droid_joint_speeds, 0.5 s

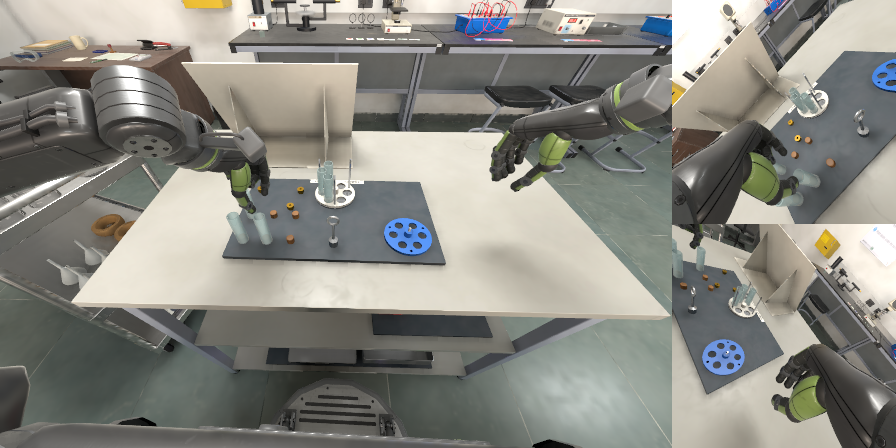R joints 85 69 -52 113 93 -86 14, 437 -278 1029, 0 0 -100, 86 51 0, 16, tips 15 31 124, 22 62 125, 4 62 125, -13 62 121, -28 65 109. L joints 106 57 -85 128 77 -80 60, 423 163 980, 0 0 -100, -97 24 0, 20, tips 15 -22 124, 15 -71 126, 6 -44 74, -10 -40 66, -21 -39 59. Torso joints 307. Base. Head 2 48. Camera 99 3 1274, 67 3 -74, 4 -100 0

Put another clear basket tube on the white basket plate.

[0.00, 0.00, 0.00, 0.00, 0.00, 0.00, 0.00, 0.83, 0.000, 0.000, 0.000, 0.000, 0.000, 0.000, 0.000, 0.000, 0.000, 0.000, 0.000, 0.000, 0.000, 0.000, 0.000, -0.02, 0.06, 0.00, 0.06, -0.01, 0.01, 0.01, 0.79, 0.000, 0.000, 0.000, 0.000, 0.000, 0.000, 0.000, 0.000, 0.000, 0.000, 0.000, 0.000, 0.000, 0.000, 0.000, 0.000, 0.000, 0.000, 0.000, 0.00, 0.00]
